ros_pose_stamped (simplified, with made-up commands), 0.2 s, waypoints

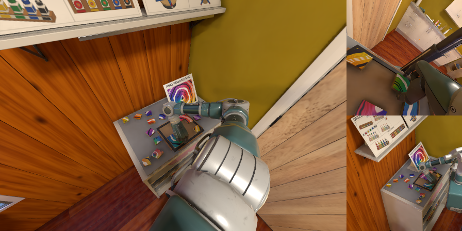R 280 -399 897, 0 1 -100, -95 32 1, 28, tips 15 17 124, 15 75 125, 7 45 63, -10 43 56, -22 41 51. Base. Head -53 49. Camera 99 -68 1557, 39 -52 -76, -80 -60 0
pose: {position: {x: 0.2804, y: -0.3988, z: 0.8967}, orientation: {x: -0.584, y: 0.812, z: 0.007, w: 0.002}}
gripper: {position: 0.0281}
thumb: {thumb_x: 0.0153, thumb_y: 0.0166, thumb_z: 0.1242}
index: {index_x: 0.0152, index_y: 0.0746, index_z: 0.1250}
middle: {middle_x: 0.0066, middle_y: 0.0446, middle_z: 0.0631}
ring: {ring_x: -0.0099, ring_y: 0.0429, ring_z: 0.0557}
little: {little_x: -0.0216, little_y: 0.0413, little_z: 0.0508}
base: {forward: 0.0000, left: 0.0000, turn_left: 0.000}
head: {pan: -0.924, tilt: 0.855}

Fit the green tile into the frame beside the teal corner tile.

pose: {position: {x: 0.2792, y: -0.3964, z: 0.8962}, orientation: {x: -0.584, y: 0.812, z: 0.006, w: 0.002}}
gripper: {position: 0.0128}
thumb: {thumb_x: 0.0159, thumb_y: 0.0250, thumb_z: 0.1234}
index: {index_x: 0.0159, index_y: 0.0671, index_z: 0.1238}
middle: {middle_x: 0.0066, middle_y: 0.0441, middle_z: 0.0637}
ring: {ring_x: -0.0102, ring_y: 0.0423, ring_z: 0.0557}
little: {little_x: -0.0212, little_y: 0.0413, little_z: 0.0507}
base: {forward: -0.0002, left: 0.0000, turn_left: 0.000}
head: {pan: -0.923, tilt: 0.853}
